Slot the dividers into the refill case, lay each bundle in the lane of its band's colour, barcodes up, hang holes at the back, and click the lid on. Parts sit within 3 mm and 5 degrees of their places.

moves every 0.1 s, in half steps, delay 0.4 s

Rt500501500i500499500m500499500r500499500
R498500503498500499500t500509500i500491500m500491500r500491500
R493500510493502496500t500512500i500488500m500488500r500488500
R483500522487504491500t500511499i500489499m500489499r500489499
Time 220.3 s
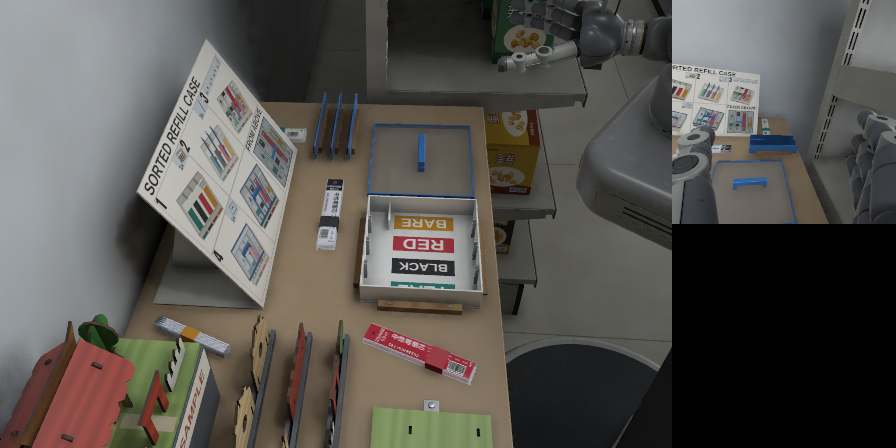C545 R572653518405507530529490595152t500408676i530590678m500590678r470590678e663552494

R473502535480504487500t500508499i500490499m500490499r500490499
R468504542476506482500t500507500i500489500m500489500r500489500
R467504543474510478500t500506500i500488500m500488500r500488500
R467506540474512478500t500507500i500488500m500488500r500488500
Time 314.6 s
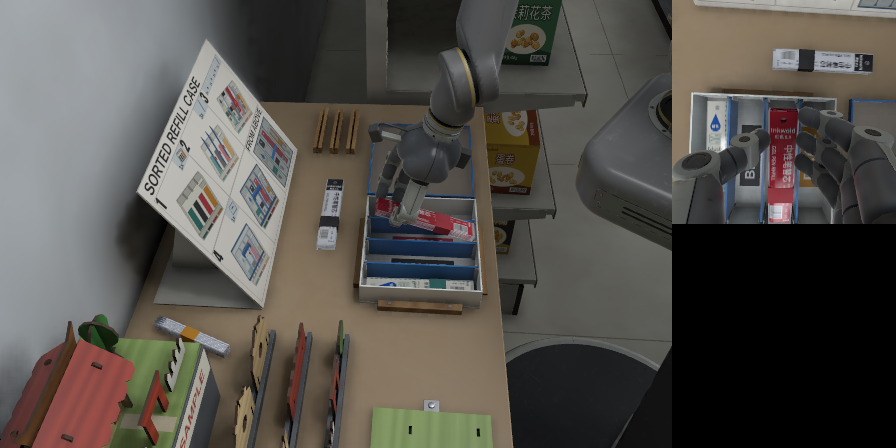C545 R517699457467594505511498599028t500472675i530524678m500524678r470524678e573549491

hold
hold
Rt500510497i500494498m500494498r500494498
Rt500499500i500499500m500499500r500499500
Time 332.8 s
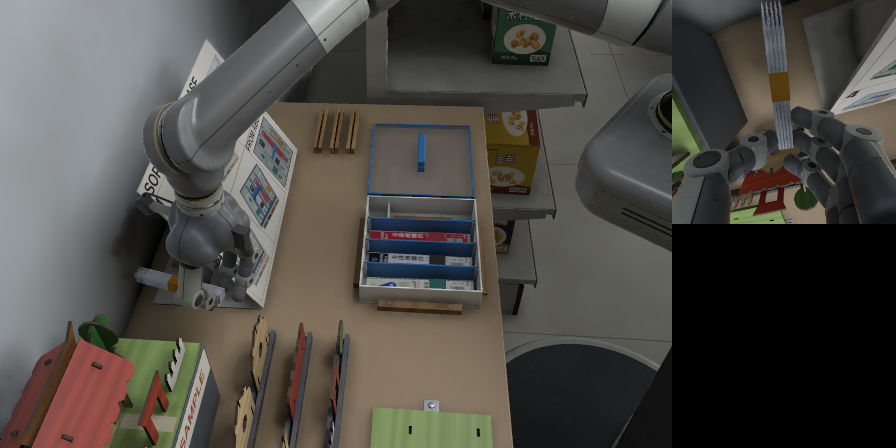C545 R447684404491600499539504592013t500482675i530515677m500519678r470511676e527588460

R559496548520432527500t500507498r500501501e565484580
R561498549526434526500e564486570
R560498551531434522500t500506498e564488563
R560498551536434518500m500492497e561488554
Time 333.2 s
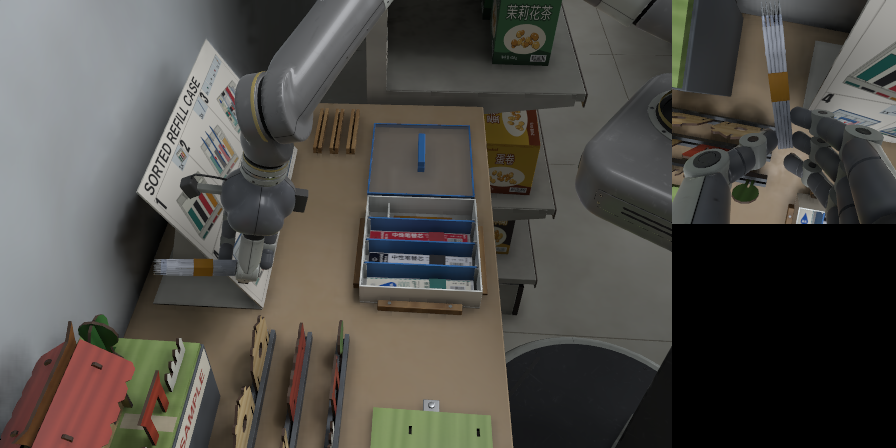C545 R459681414471596497490500600013t500482675i530515677m500518678r470511676e540580481

R560502551538434515500
R560504551541434507500t500505498i500498499r500501500
R561504554544434502500e552470522
R562506552544434498500e551468516
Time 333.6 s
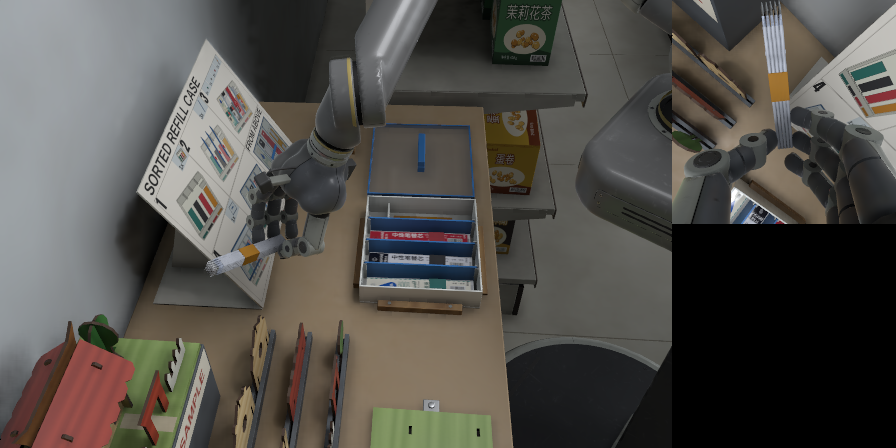C545 R471681425455589498445474579013t500481675i530515677m500518678r470512677e554576497

R561508554545434493500e548464510
R559508552541434488500e547462504
R557508549537436483500t500507498i500496499m500491498r500499500e547460502
R554510549534436484500e539438477
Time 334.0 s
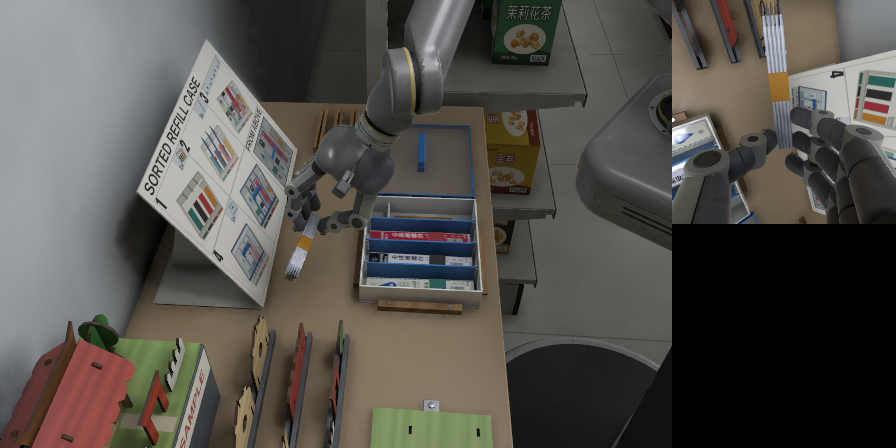C545 R485681437450587501418452531013t500481675i530515677m500518678r470513677e567571505

R552512548530436483500e529410445
R552512545525438483500e521404428
R550512544521438485500t500506498i500498499m500493497e514416423
R548512548519440486500t500505498r500501500e510434433
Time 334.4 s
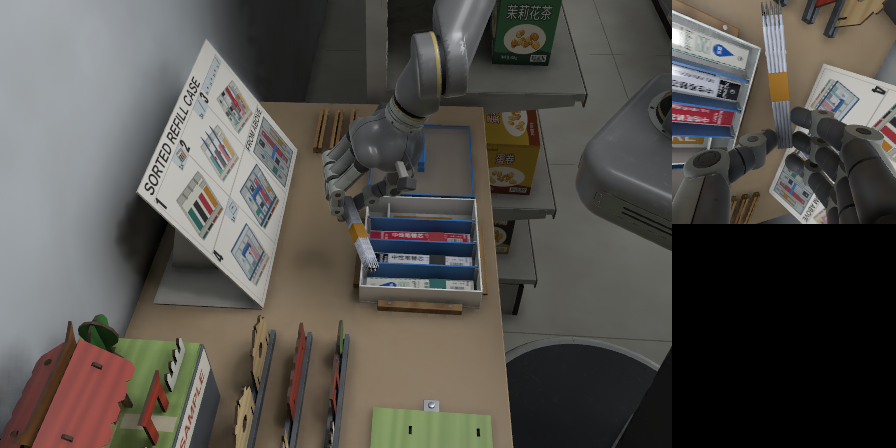C545 R498683448456590504413459473013t500481675i530514677m500518678r470513677e578564507

R549514546518440490500m500494497e519464467
R548518543517440496500t500504498i500498499m500493497e527486496
R543520540513446499500e520492499
R534516532509458501500t500505498e509492497
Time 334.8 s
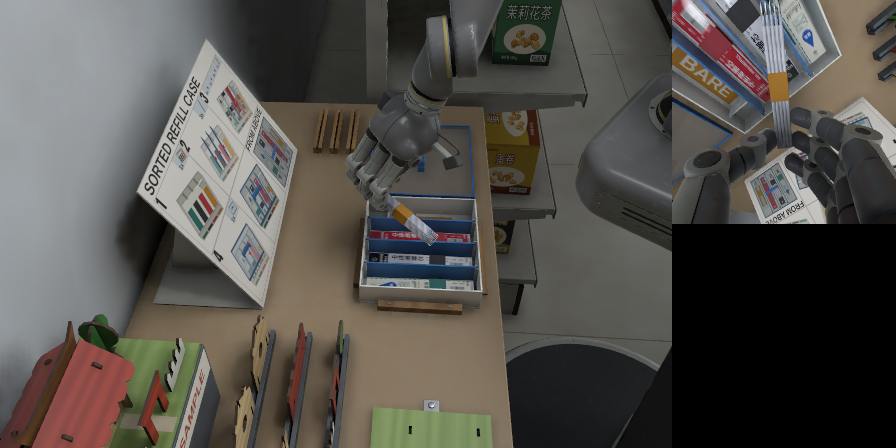C545 R509686458464593502434476429013t500481676i530514678m500518679r470512677e583545493

R524512518506474502500t500507498i500497499m500492498r500499500e506496499
R513508509504486500500t500508498e503500502
R506504506502494501500t500508497m500491497e498498496
R502502501502498501500i500496499r500499500e494496491
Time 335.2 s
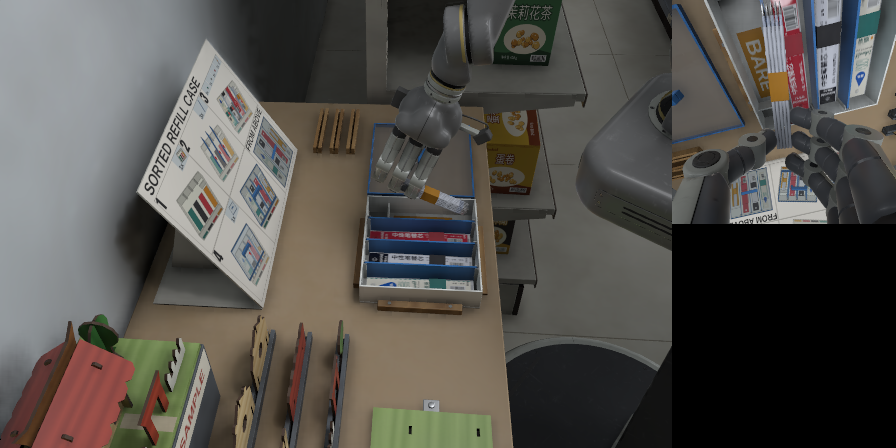C545 R519690467466594498469487406014t500480675i530514677m500518678r470513677e588540490

Rt500507498i500497499
R500500500
Rt500505498m500492497
Rt500505498r500501500
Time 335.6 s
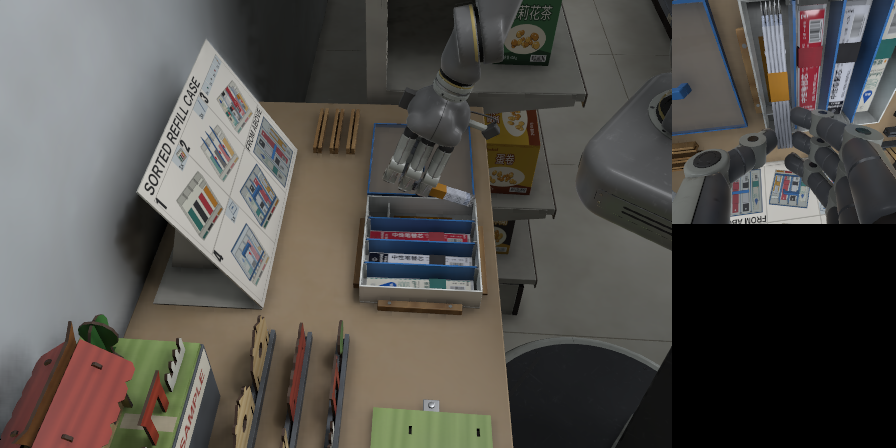C545 R522691469465594497479489403013t500481675i530514677m500518679r470512677e589539490

Ri500498499m500493497
R499504502499498502500
R498512503e504520527
R500524504500500504500e499532538
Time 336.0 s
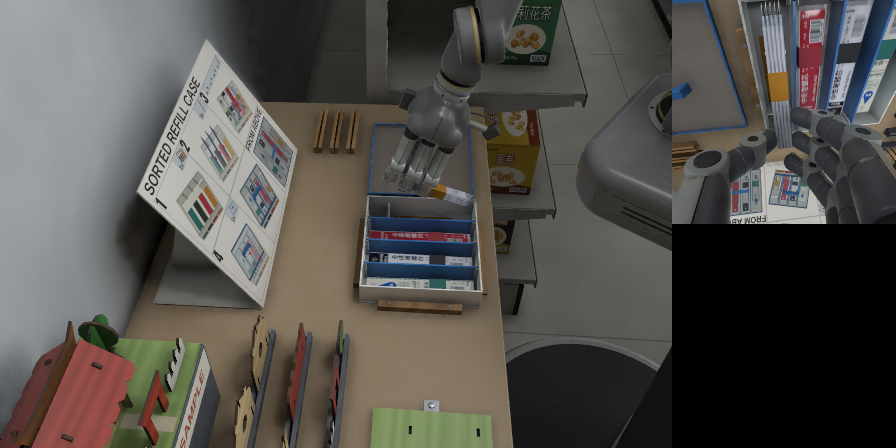C545 R522691469466594497479489403013t500481676i530514678m500518678r470512677e588539489

R498534503t500506498m500492498e493540543
R499538502i500497499e487542539
R500536500e482536529
R501528498e484526518
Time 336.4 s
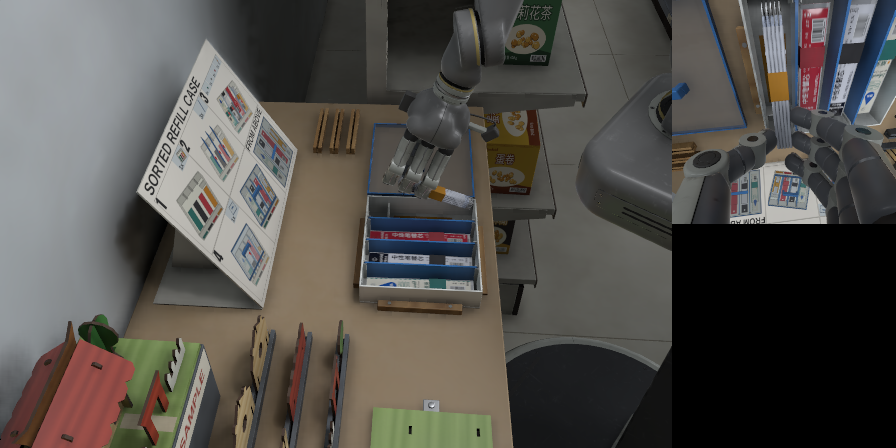C545 R521693470465593496480489403014t500481676i530514677m500518678r470513677e589541492

R501520498m500492497e487518509
R500512500e490508501
R500506500e492500497
Re495498497
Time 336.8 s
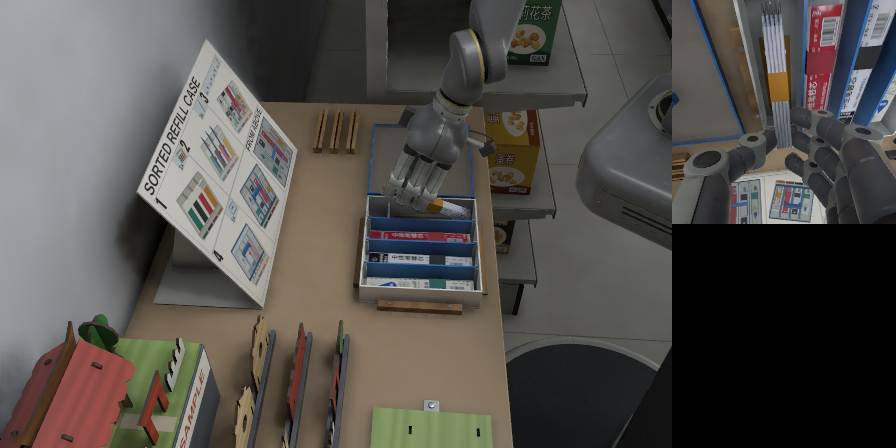C545 R521701470463593496480488403014t500481676i530514677m500518679r470513677e586550500

hold
hold
Rt500504499i500499499m500494498
Rt500501500i500499500m500498500
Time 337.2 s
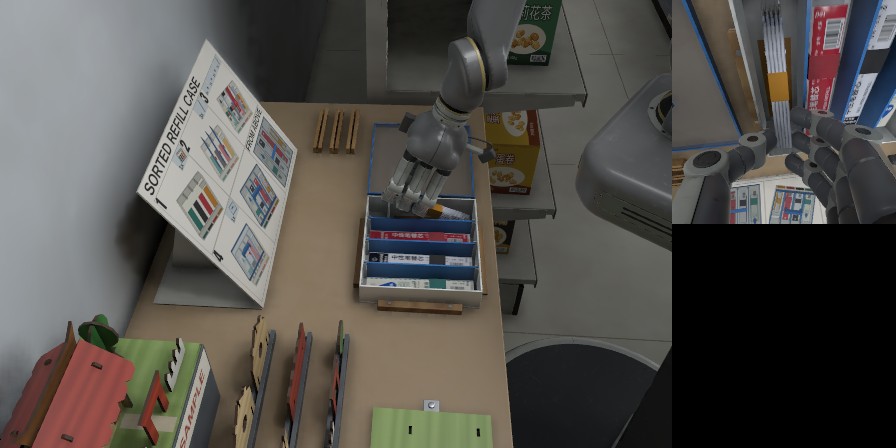C545 R521704470463593497480488403013t500481676i530514677m500518678r470513677e583552501

Rt500499500i500501500m500501500r500501500
Rt500498500i500502500m500502500r500503500
Rt500497500i500504500m500504500r500504500
Rt500495499i500506500m500505499r500506500
Rt500496500i500506501r500507501
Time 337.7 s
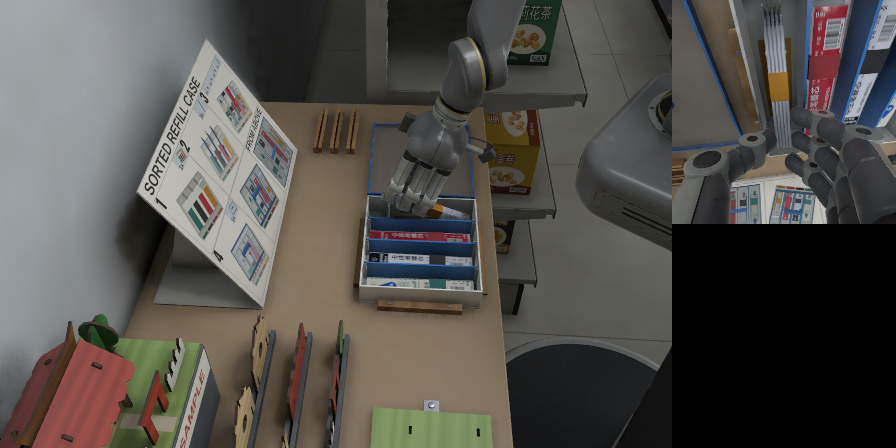C545 R521704470463593497480488403015t500480676i530515678m500518679r470513677e583552500

Ri500505500r500506501
Ri500503500m500501500r500504501
Rr500503501
hold
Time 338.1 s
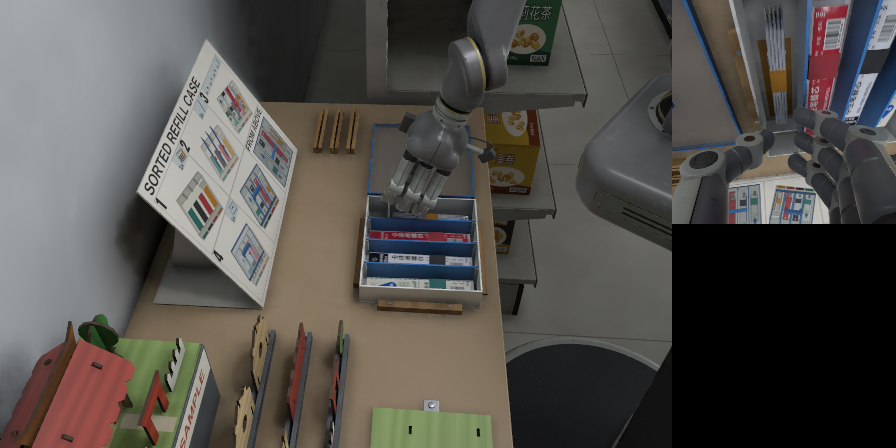C545 R521704470463593497480488403022t500476676i530519678m500522678r470518677e583552500

hold
R500490500t500498500i500501500m500501500r500502500
R502480504500502500500e501470472
R506466516498514499500r500501500e503452454
R510460528496530495500e511444445
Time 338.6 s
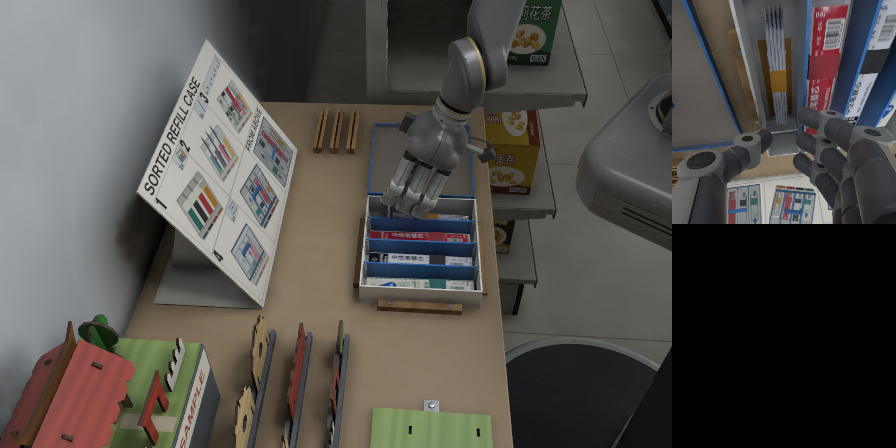C545 R521704470463593497480488403026t500475676i530523678m500524678r470523678e583552500

R517464547494550494500e517452451
R524474563493564496500
R524480573492570497500
R525486576493574500500
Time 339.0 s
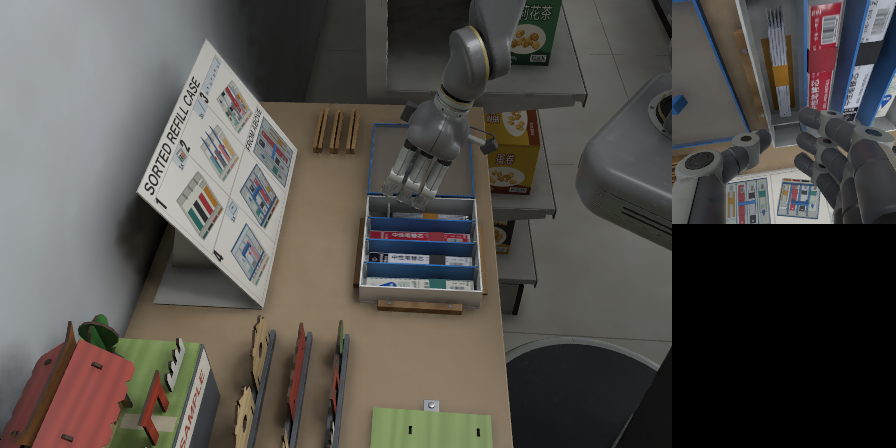C545 R522698472464593499472488405028t500473676i530524678m500525678r470525678e584546495

R526490574491574503500e527494503
R528494575490572505500e529500514
R527496572490570505500e524502515
R523500565492564505500e516504513
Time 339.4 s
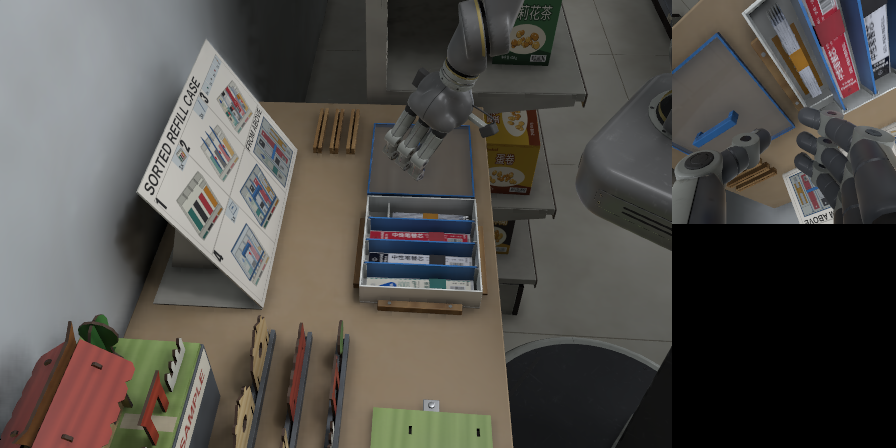C545 R527693487468594510431484430028t500473676i530524678m500525678r470525678e588537487

R518504552493552503500
R514504540495540504500
R509502527496526502500
R506502516499516502500
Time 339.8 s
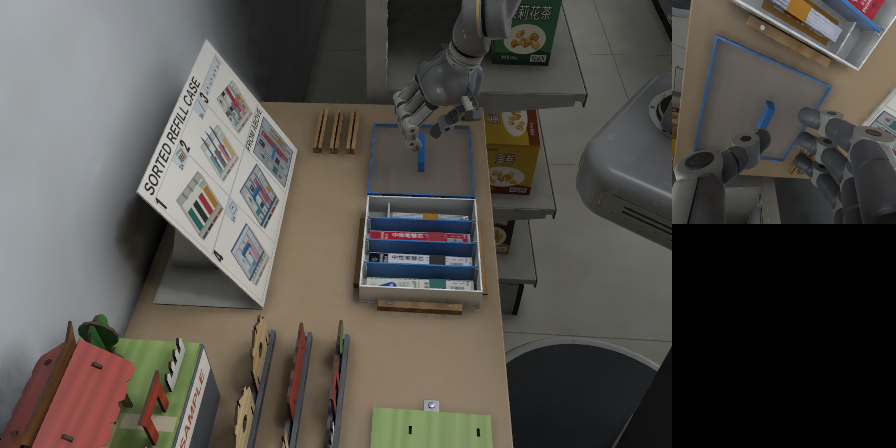C545 R533691503473594518405477478028t500473676i530524678m500525678r470525678e594537489

R502500508
hold
hold
hold
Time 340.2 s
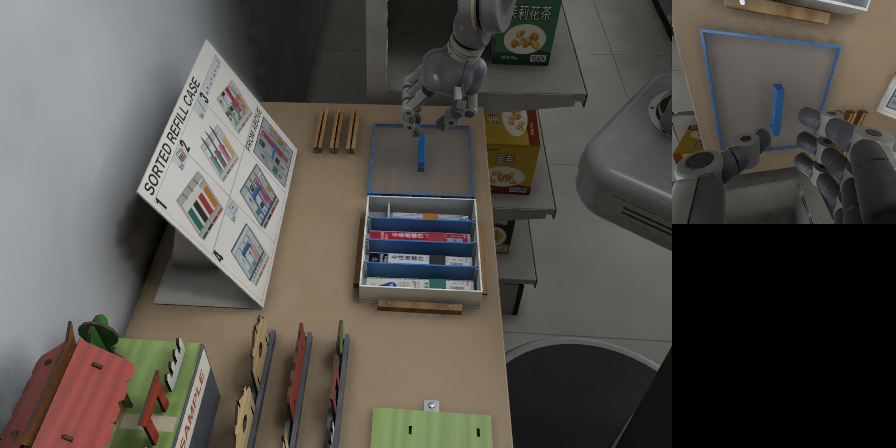C545 R536692511476595522403474505028t500473676i530524678m500525678r470525678e595538490

R502512501495500492500e476502494
R497520505490500489500e456506491
R490524508489500488500e466516504
R492524509489500488500e490526527
R496524507489500488500e510536547
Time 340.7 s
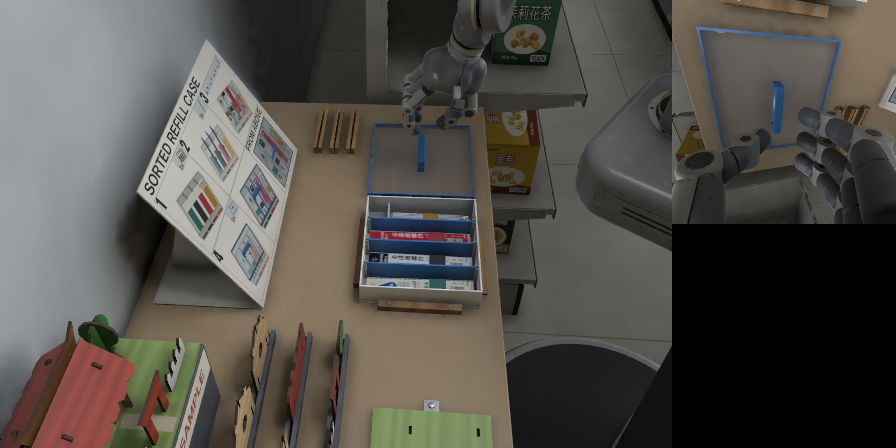C545 R536692511476594522404474506028t500473676i530524678m500525678r470525678e595538491

R496522507489502488500e516540553
R494526506488502490500
R491536506485500486500
R492546509483500482500e504576564
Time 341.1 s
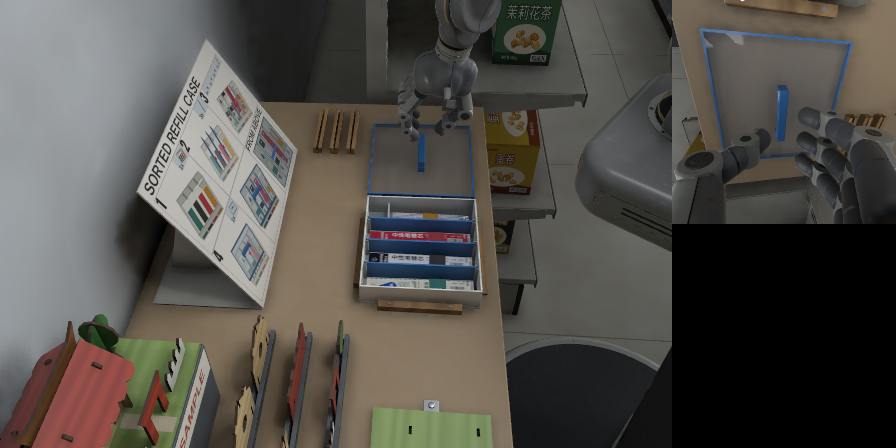C545 R535697513485598515402483508028t500473676i530524678m500525678r470525678e589541492

R495544508487500487500e506570554
R498536503e501544532
R500522500
R499512497
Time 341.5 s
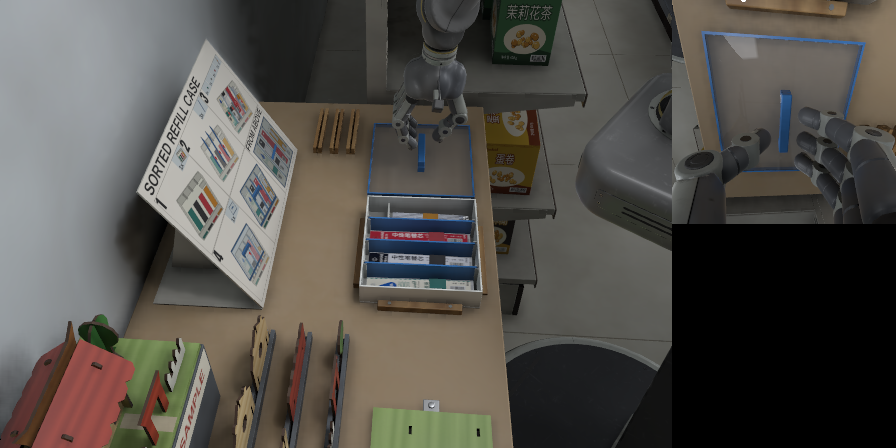C545 R534703514494600506401494510028t500473676i530524678m500525678r470525678e591552504

R500506500
hold
hold
hold
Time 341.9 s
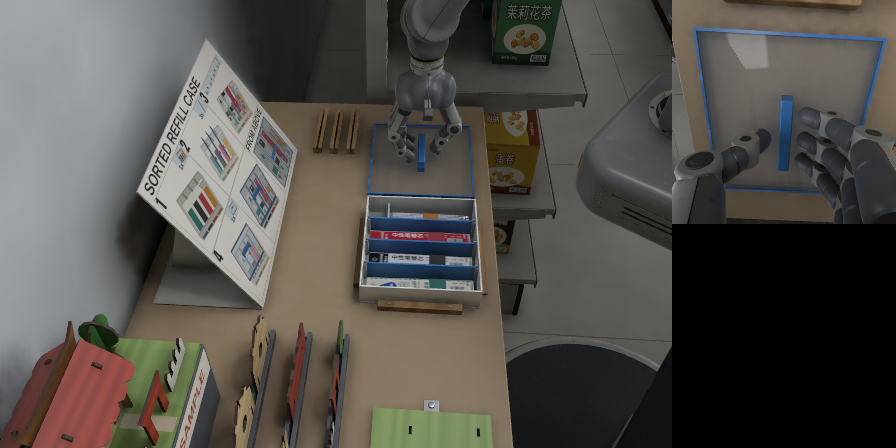C545 R533711515501600500401501510028t500473676i530524678m500525678r470525678e592563512

Rt500504500i500497500m500497500r500496500
Rt500505500i500496500m500495500r500495500
Rt500505500i500496500m500495500r500495500
Rt500505500i500496500m500495500r500495500
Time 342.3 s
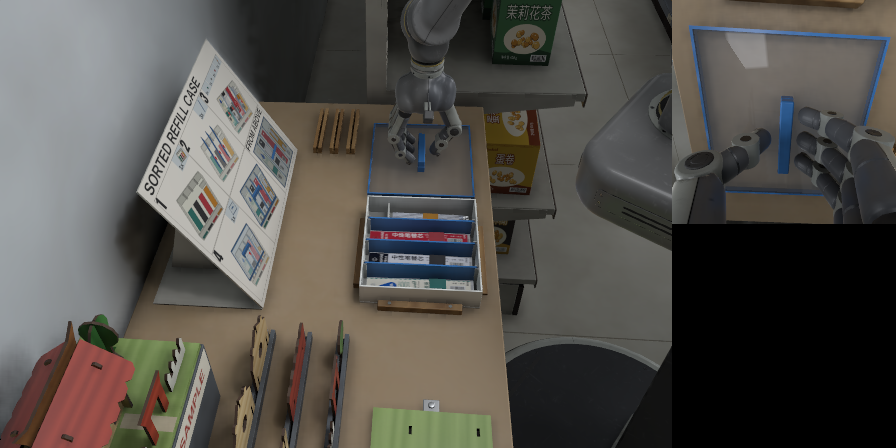C545 R533712515500600500401500510028t500473676i530524678m500525678r470525678e591563512

Rt500505500i500496500m500495500r500495500
Rt500505500i500496500m500495500r500495500
Rt500505500i500496500m500495500r500498500
Rt500505500i500496500m500495500r500500499
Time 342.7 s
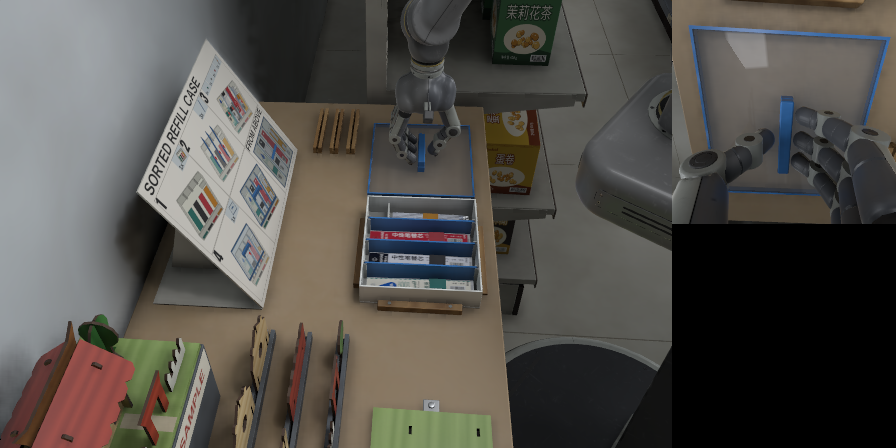C545 R533712515500600500401500510020t500477676i530520678m500520678r470520678e591563512

Rt500500499i500499501m500500499
Rt500508497i500497499m500496498r500494498
Rt500516493i500493497m500491496r500490497
Rt500522489i500489495m500487495r500487496
R500498500
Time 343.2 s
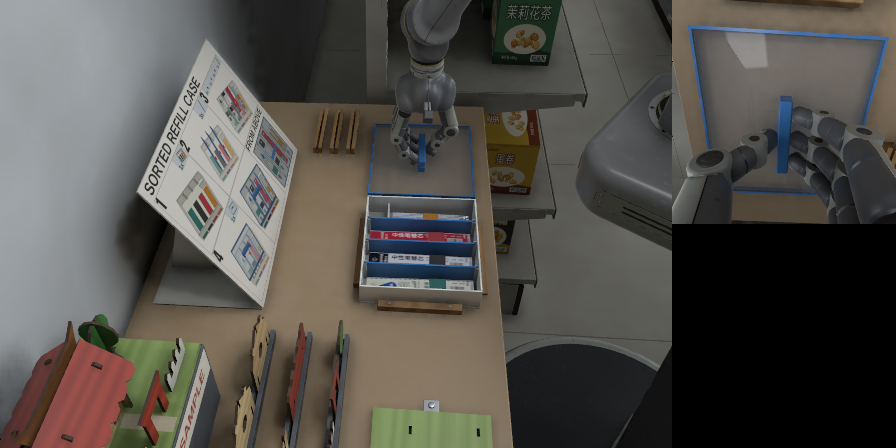C545 R533712515500600500401500510011t500482677i530516679m500516679r470517678e591563512

R500490500t500521490
R498480499i500489496
R499460490502500501500e528478494
R499440480504500505500e537460483
R497428457510502514500e523428453
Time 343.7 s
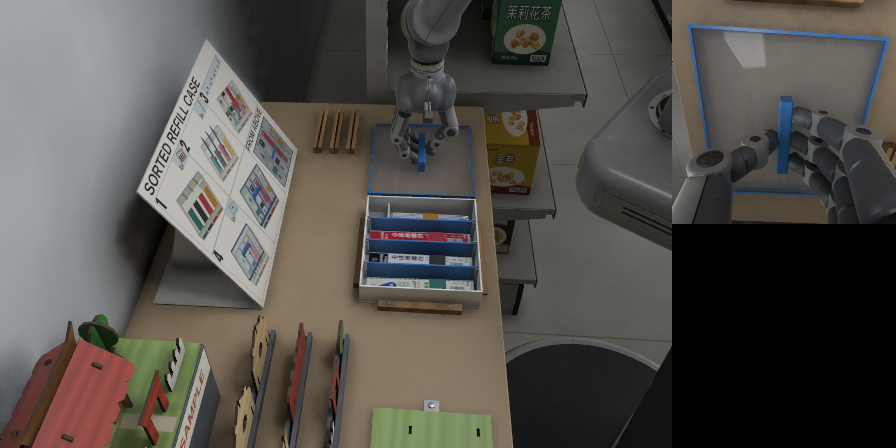C545 R533712515500600500401500510008t500484675i530515678m500515678r470515678e591563512

R493426429514500519500e503406421
R491436404513500520500
R490448394510500518500
R490462386502500511500
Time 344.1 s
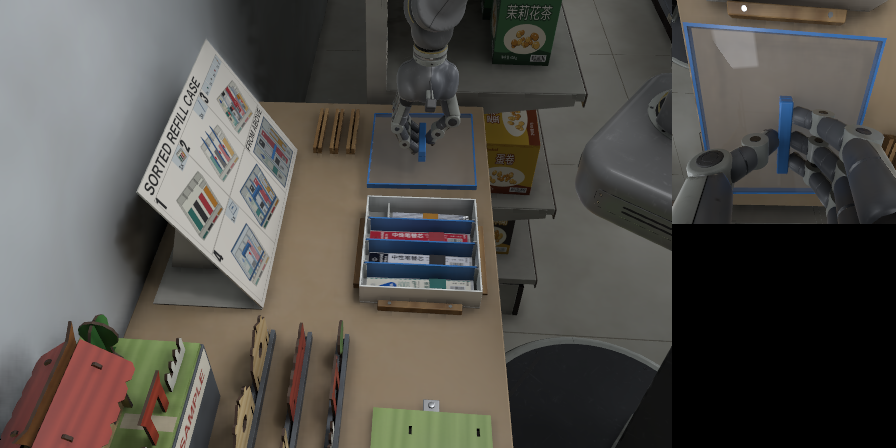C545 R533702512497600503401496510008t500484675i530515678m500515678r470515678e596558510

R487474384493500503500
R485492383488500492500
R486506386487500487500
R483520394488500485500
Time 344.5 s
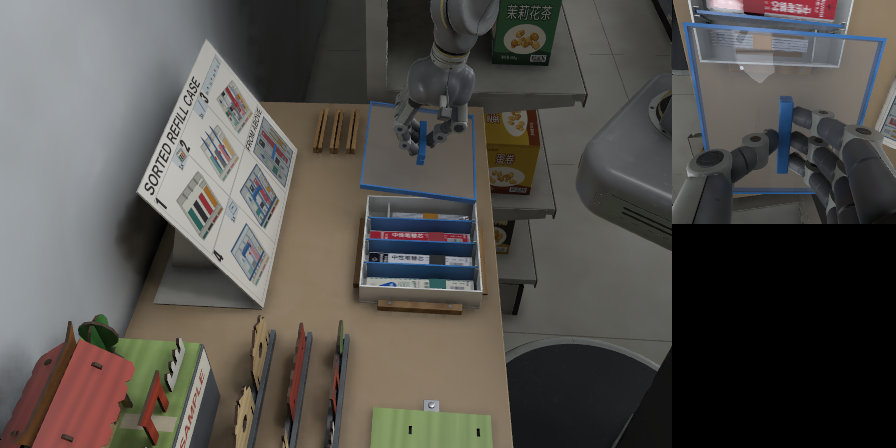C545 R530689491483598512402481509008t500484675i530515678m500515678r470515678e594538490

R485530405488500485500
R489534424493498488500
R493532445495498492500
R497524465
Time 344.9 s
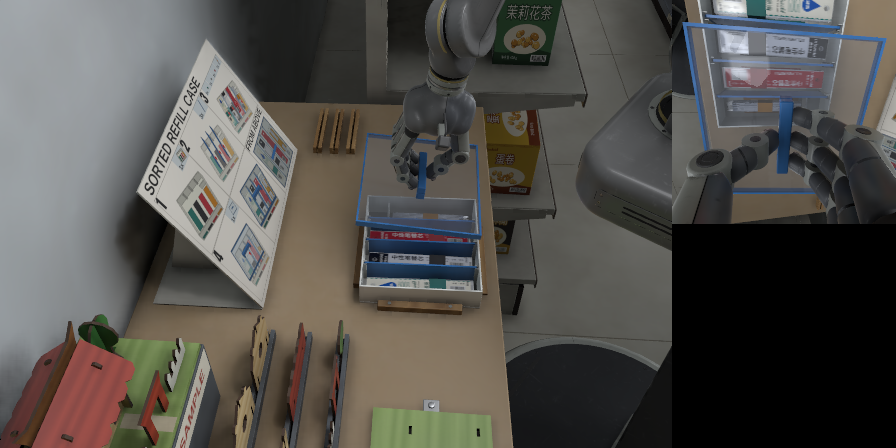C545 R527687466488599505401487511008t500484675i530515678m500515678r470515678e586534481

R498514482
R498506492
hold
hold
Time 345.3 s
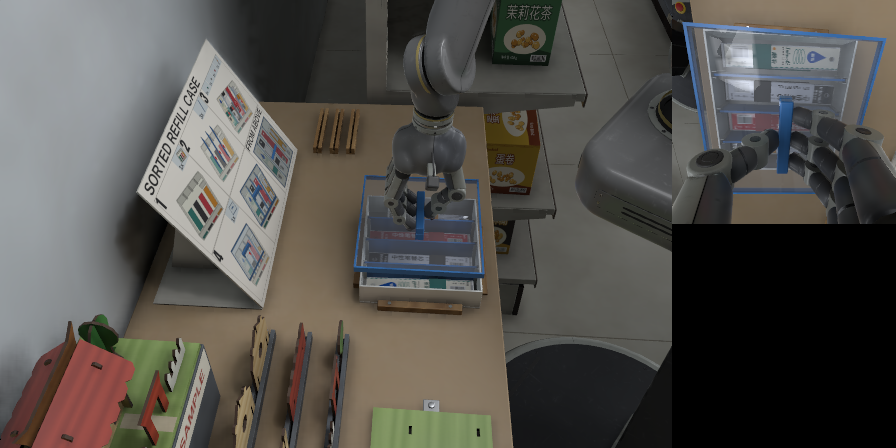C545 R526695450496600501401496510008t500484675i530515678m500515678r470515678e573542482

hold
R503504502
R506510502502500501500
R506516502t500520491r500487495
R506522502502498501500
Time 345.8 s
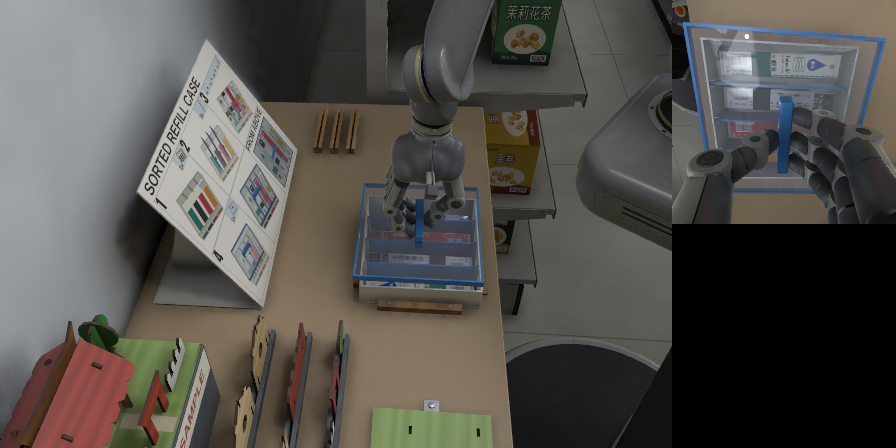C545 R525696449496600500401496510008t500484675i530515678m500515678r470515678e570543481

R503522502
R502518501
R500516500
R500514500
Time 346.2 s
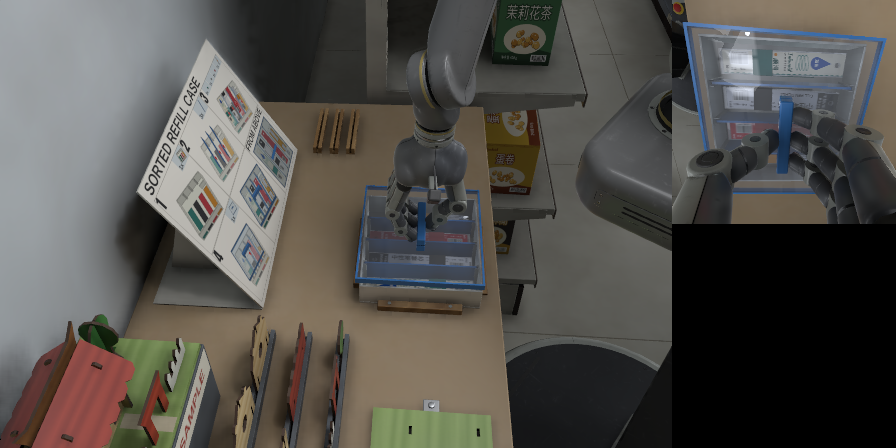C545 R526699449495600501401495510008t500484675i530515678m500515678r470515678e568544480

R500514500
R500520500
R502520501i500490496r500488496
R502520501
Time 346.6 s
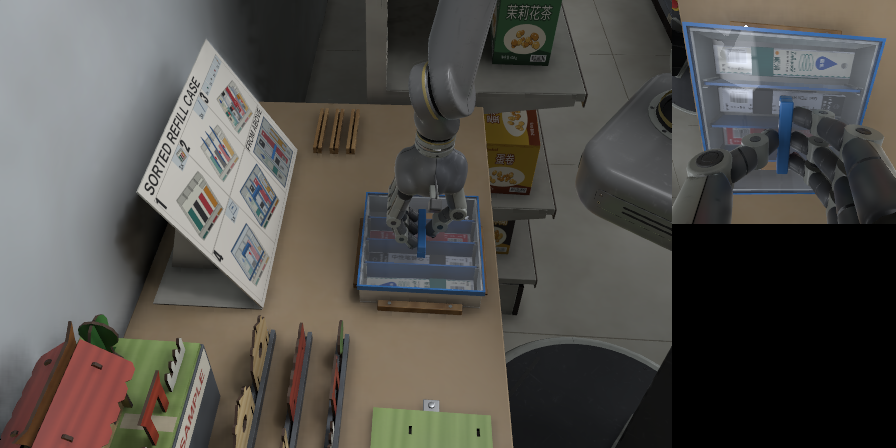C545 R527703449495600502401495509008t500484675i530515678m500515678r470515678e564547480

hold
hold
R500510500
R500502500
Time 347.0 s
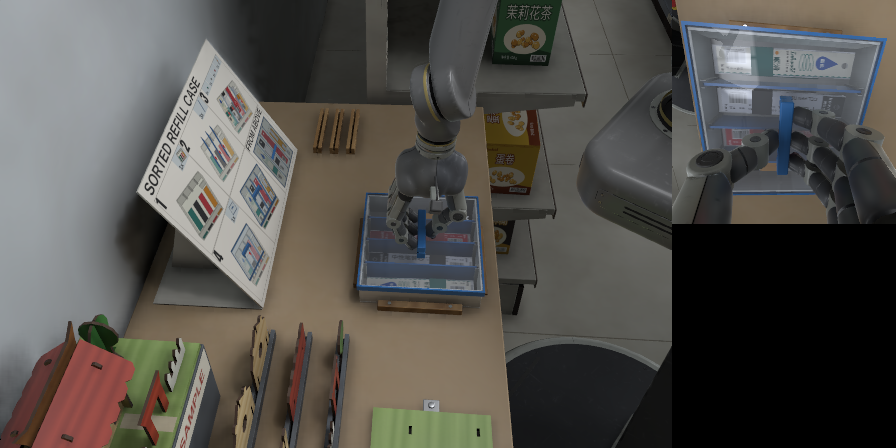C545 R527703449494600502401494509007t500484675i530515677m500515677r470515678e563547480

R500498500
R502496501
R502494501
R500492500
hold
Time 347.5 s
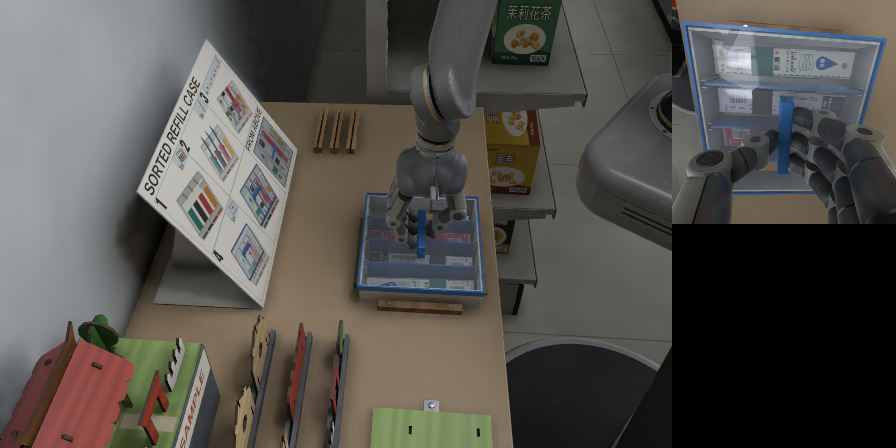C545 R527703449495600502401494509008t500484675i530516677m500515678r470515678e564547480

hold
hold
R500502500t500511496i500494498m500494498r500494498
R500506500t500499500i500499500m500499500r500499500
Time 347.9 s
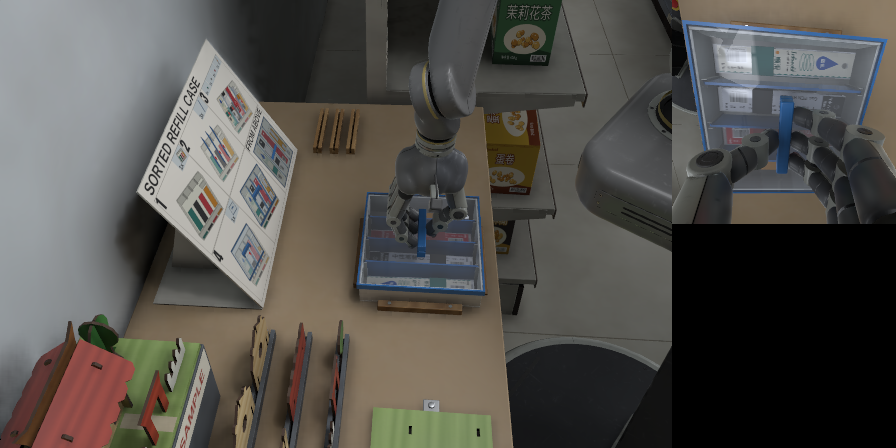C545 R527703449495600502401495509008t500484675i530516678m500515678r470515678e565546480

Rt500499500i500502500m500501500r500501500
R500502500t500497500i500503500m500503500r500503500
Rt500497500i500504500m500504500r500504500
R500498500t500492500i500508500m500508500r500510500
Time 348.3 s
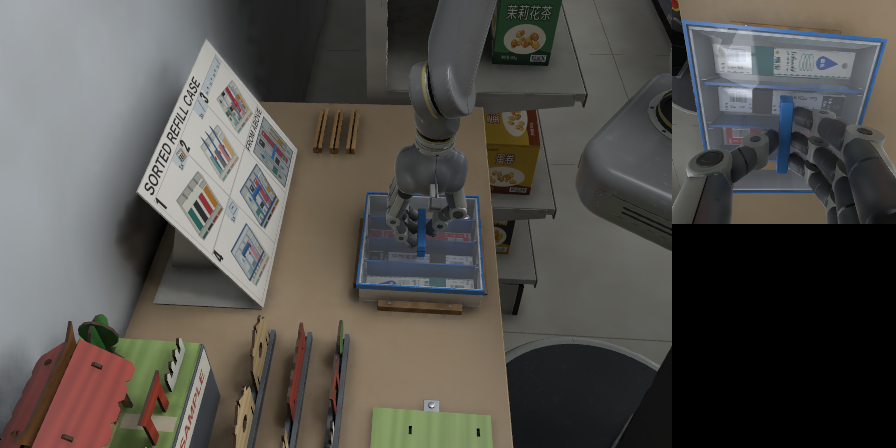C545 R527703449495600502401495509008t500484675i530516678m500515678r470515678e564547480

R500488500t500484500i500516500m500515500r500516500
R503476499t500481500i500517500m500518500r500518500
R502460501
R500446500
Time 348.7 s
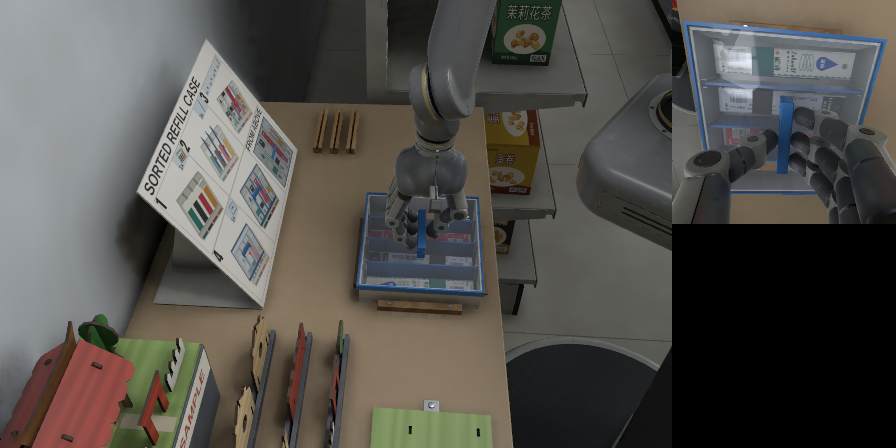C545 R527703449495600502401495509014t500480676i530519678m500518678r470517678e564547480

R503434499501500503500
R503424499501500506500i500501500
R502416501500500507500
R502412501499500509500
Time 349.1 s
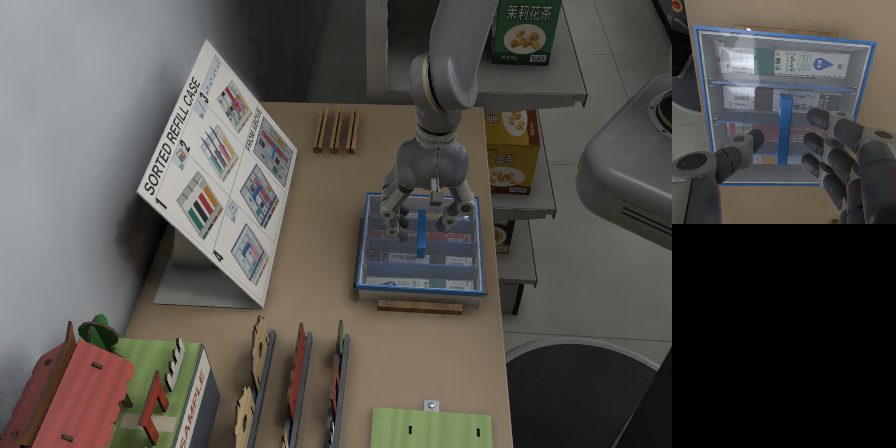C545 R526698449495600502401494509048t500464676i530535678m500535678r470535678e568543480

R500418500501500510500e585452457
R501430498500500507500e572462458
R500452500500500504500e551480480
R499474502e529494500
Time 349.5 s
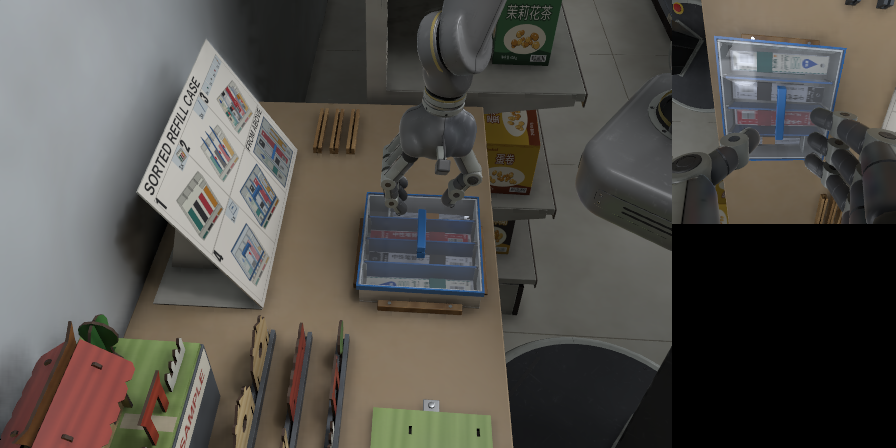C545 R527681449490600502401490509054t500460676i530538678m500538678r470538678e584532475

R499490502e513500506
Re504502505
R500498500500500500500
hold
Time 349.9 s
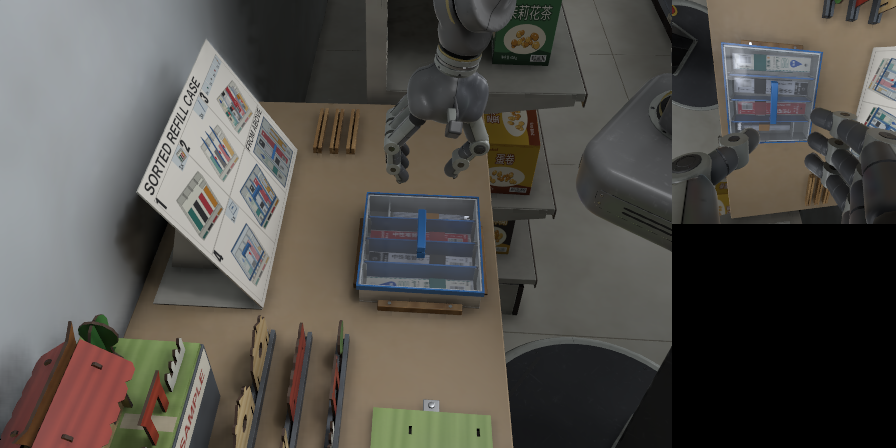C545 R527666449484599503402484509054t500460676i530538678m500538678r470538678e600524467

R500500500
hold
hold
hold
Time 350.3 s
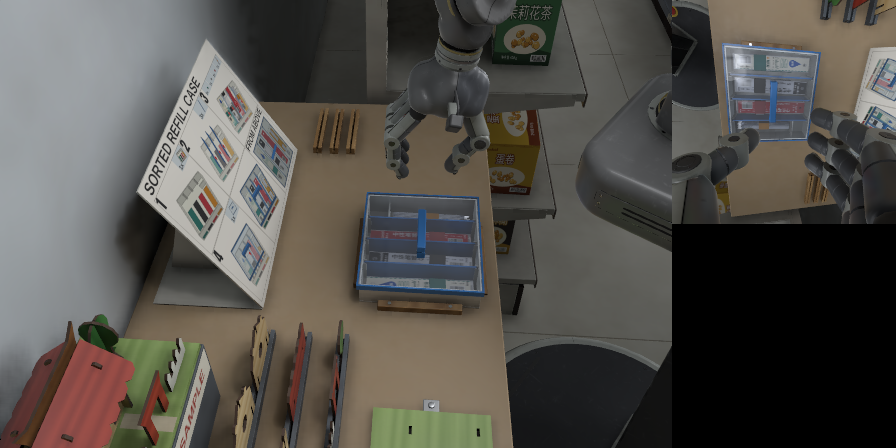C545 R527665449484599503402484509054t500460676i530538678m500538678r470538678e602524468

hold
hold
hold
hold
